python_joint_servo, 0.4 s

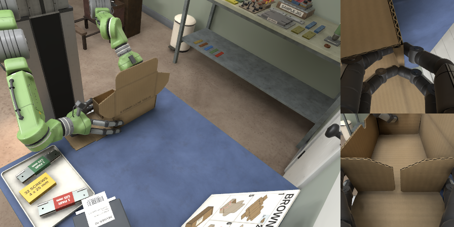R joints 16 2 56 15 113 -126 23, 502 -83 27, -2 96 -29, 100 3 0, 126, tips 18 -76 146, 18 75 146, -18 76 146, -18 -75 146. L joints -26 -45 65 87 -2 -82 -52, 504 99 67, 71 10 -70, 11 96 24, 5, tips 18 11 146, 18 -10 146, -18 -4 144, -18 8 142. Torso joints 715. Base. Camera 1033 -434 700, -41 58 -71, 71 69 16
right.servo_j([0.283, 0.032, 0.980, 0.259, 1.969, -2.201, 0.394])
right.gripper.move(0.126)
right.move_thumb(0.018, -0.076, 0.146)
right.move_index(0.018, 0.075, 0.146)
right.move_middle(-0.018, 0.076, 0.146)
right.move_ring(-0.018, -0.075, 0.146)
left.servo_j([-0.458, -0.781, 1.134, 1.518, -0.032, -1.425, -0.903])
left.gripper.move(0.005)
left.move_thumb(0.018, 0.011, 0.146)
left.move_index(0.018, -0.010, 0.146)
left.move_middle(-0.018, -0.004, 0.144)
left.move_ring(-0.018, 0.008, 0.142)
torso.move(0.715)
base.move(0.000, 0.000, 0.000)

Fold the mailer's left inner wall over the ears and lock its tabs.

right.servo_j([0.281, 0.031, 0.983, 0.260, 1.968, -2.199, 0.395])
right.gripper.move(0.120)
right.move_thumb(0.018, -0.074, 0.147)
right.move_index(0.019, 0.072, 0.147)
right.move_middle(-0.018, 0.075, 0.146)
left.servo_j([-0.478, -0.794, 1.095, 1.535, -0.110, -1.361, -0.835])
left.gripper.move(0.000)
left.move_thumb(0.018, 0.003, 0.143)
left.move_index(0.018, 0.002, 0.141)
left.move_middle(-0.018, 0.000, 0.142)
left.move_ring(-0.018, 0.001, 0.142)
torso.move(0.714)
